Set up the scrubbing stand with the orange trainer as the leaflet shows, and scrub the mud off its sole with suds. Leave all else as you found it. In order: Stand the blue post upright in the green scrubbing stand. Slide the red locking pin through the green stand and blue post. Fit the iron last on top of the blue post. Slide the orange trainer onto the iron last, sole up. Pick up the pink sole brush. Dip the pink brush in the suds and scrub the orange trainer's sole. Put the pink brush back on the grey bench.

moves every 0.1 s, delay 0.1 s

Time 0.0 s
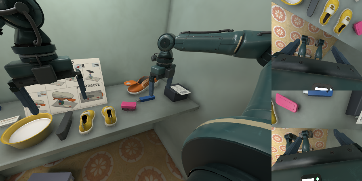C531 R526560354500600500582501557110e588505313 L440543307500600500581501558110e399500246 E465531

hold
B500501501
B500505502
B500511505
B501516507
B501521510
B501525512
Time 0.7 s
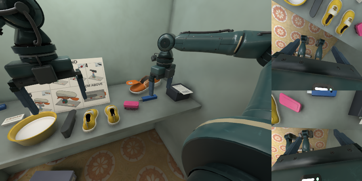C531 R526560354499600500582501557110e588505313 L440543307500600500581501558110e399500246 E465531

B501529514
B501532515
B501535516
B501537517
B501538517
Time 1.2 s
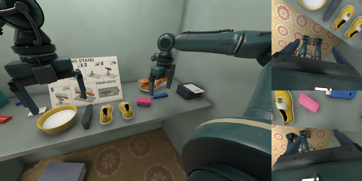C531 R526560354499600500582501557110e588505313 L440543307500600499581501558110e399500246 E465531

B501538517
B501537517
B501536517
B501534516
B501531514
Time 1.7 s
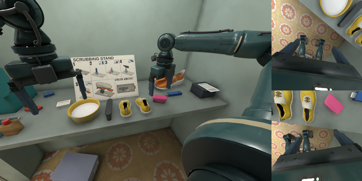C531 R526560354500600500582501557110e588505313 L440543307500600500581501558110e399500246 E465531

B501527513
B500523511
B500519509
B500514506
B501508504
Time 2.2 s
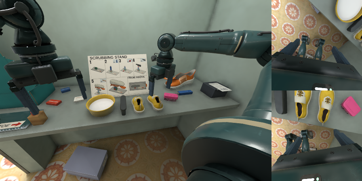C531 R526560355500600500582500557110e589505313 L440543307500600500581500558110e399500246 E465531

hold
hold
hold
hold
hold
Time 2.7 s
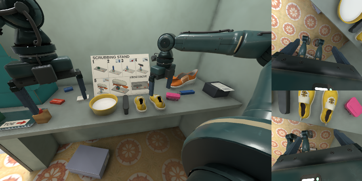C531 R526560354500600500582501557110e588505313 L440543307500600500581501558110e399500246 E465531

R501500501
R503499503501500500500
R508499507502499500500
R514498512503499500500
R520498516504498500500e509506495
R525497519504498500500e510507493
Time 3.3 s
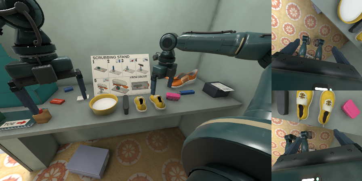C531 R529560357499600502581499558110e590507313 L440543307500600500581501558110e399500246 E465531

R530498522505497499500e512511493
R535500524505496499500e513515494
R539502525505495498500e514518494
R543505525505495497500e514521494
R545508524504494496500
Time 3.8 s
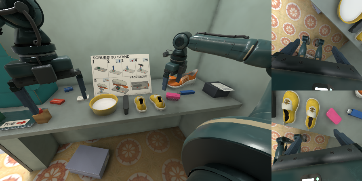C531 R546559369500599510577493563110e597514309 L440543307500600500581500558110e399500246 E465531

R546512523503493495500
R544517521502491494500e509528499
R542521520500490493500e506533503
R538523518499488492500e502530506
R533525517497486491500e498528509
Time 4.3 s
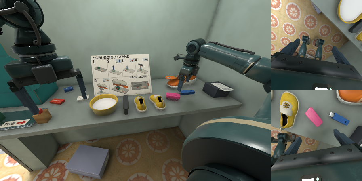C531 R568567380506599515567485573110e602528309 L440543307500600500581500558110e399500246 E465531

R526525516496485490500e494528512
R520525516495484490500e491528514
R515522516495483489500e488525517
R510517517494483488500e485521518
R505512517494482488500e483512519
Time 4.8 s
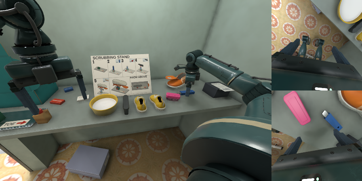C531 R581580389519598511540482590110e598543315 L440544307500600500581501558110e399500246 E465531

R501506518494482487500e481508519
R499500517493482487500e479504520
R497496516494484487500e480501518
R497491515494485488500e481500515
R497488514495487488500e482497514
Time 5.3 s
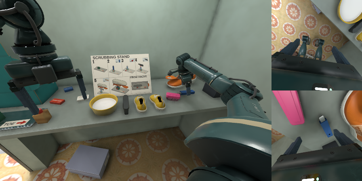C531 R582582398537592508506488599110e588546324 L440543307500600500581501558110e399500246 E465531

R497487512496489489500e484495513
R497486510497491490500e487493510
R498486508497492492500
R498487507497494493500
R498490505498496495500
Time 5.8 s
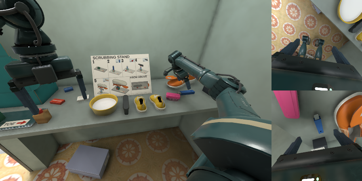C531 R580575404552585510485497599110e580544330 L440543307500600500581501558110e399500246 E465531

R499494503499498497500
hold
hold
R500508500500499500464 L499502492500502500460
R500517500 L498504483500505500460
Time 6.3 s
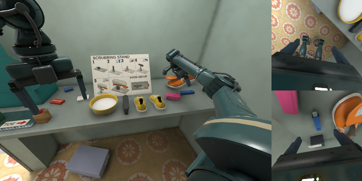C531 R580572405556582511481500598110e578544332 L440544307500600500581501558110e399500246 E465531

R500526500500500500500 L496507472500508500460
R499531500 L495509465500510500465
R499527500 L494511459500512500500
R500519500 L494511457500513500500
R500510500 L493511457500512500500
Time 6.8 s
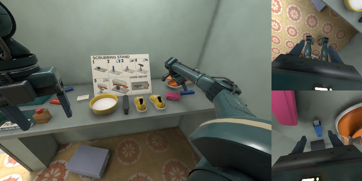C531 R580584405556582511481500598074e579547331 L438547292500600500589500545074e390502236 E465531

R500503500 L494510462500510500500e483506473
L496508471499508500500e489503479
L498505482499506500500
L499502492
hold
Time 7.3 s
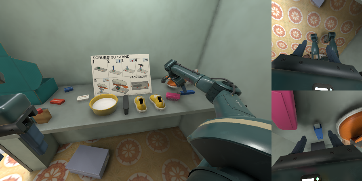C531 R580587405556582511481500598074e579548331 L436552275500600500596500529066e382505224 E465531

L500500499
L500500500
R501501500
R505507499
R510513499500501499500
R514518500
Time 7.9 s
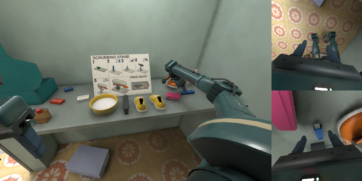C531 R581588405556582511481500598074e580548330 L436552275500600500596500529066e382505224 E465531

R514520501
R512517501
R508511501
R503505501
hold
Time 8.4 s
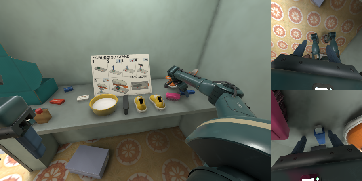C531 R587596406557582510482500598074e581550329 L436552275500600500596500529066e381505224 E465531

hold
R500500500501500500460
R500500500501500500460
R500500500500500500460
R500500500500500500460
R500500500500500500460
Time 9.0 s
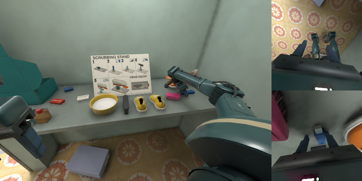C531 R587597406557581511482500598051e582550329 L436552275500600500596500529066e381505224 E465531

R501500499500500500468
hold
hold
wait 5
R501500501
hold
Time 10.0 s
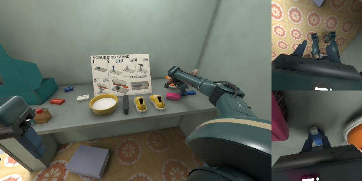C531 R587596405557581511481500598030e582550329 L436552275500600500596500529066e382505224 E465531

hold
hold
R500490500
R499480500500500501500
R498471497500500503500
R495468494499500505500e505486498
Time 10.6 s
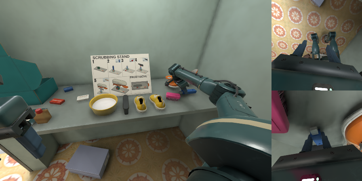C531 R587592406556582511482500598030e582549329 L436552275500600500596500529066e381505223 E465531

R491467490498500509500e506487497
R488468486497500513500e507489496
R486467483497500516500
R485464482497500517500
R483462482497500518500
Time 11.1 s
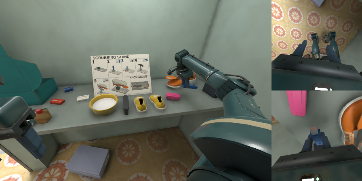C531 R581575399536593507482500598030e586544327 L436552275500600500596500529066e381505224 E465531

R483463482497500518500e505486496 Le500500499
R485468484497500516500e506480495 Le500500499
R487471485497500514500e506477493
R489476488497500512500e504479495
R491481491498500509500e503485495
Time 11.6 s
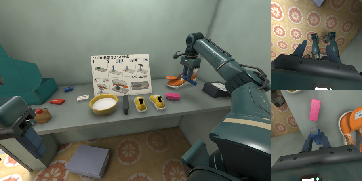C531 R573559391507600501482500598030e589535324 L436552275500600500596500529066e381505223 E465531

R495487494499500506500e503490495
hold
hold
hold
R499498500
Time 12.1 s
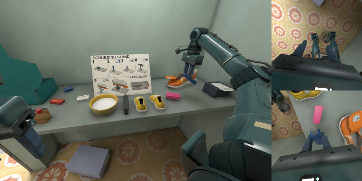C531 R572554389499600500482500598030e590531322 L436552275500600500596500529066e382505223 E465531

hold
hold
R498498500
hold
hold
R500498499
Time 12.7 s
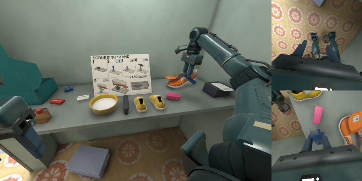C531 R571554389500600500482500598030e590531323 L436552275500600500596500529066e382505223 E465531

hold
hold
B503503503
B507508508
R499498500500500499500 B512514514
B516519520
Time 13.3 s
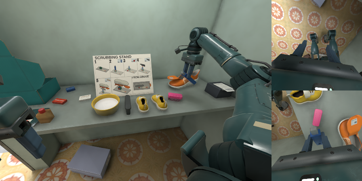C531 R571554388499600500482500598030e591531322 L436552275500600500596500529066e382505224 E465531

R499498500 B521525525
B525529529
B527533532
B529536536
B531537537
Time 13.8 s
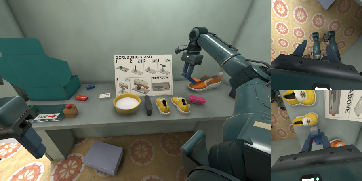C531 R571554389500600500482500598030e593531321 L436552275500600500596500529066e384505225 E465531

B532538538
B531538538
B530537537
B529535535
B527532532
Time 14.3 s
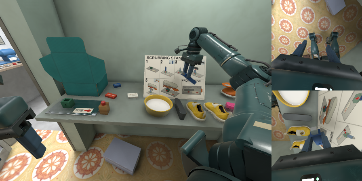C531 R571554389500600500482500598030e594531321 L436552275500600500596500529066e384505225 E465531

B523528528
B519523524
B515518518
B511512513
B506507507
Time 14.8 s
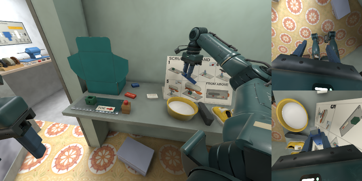C531 R571554389500600500482500598030e591531322 L436552275500600500596500529066e383505224 E465531

hold
hold
hold
hold
hold
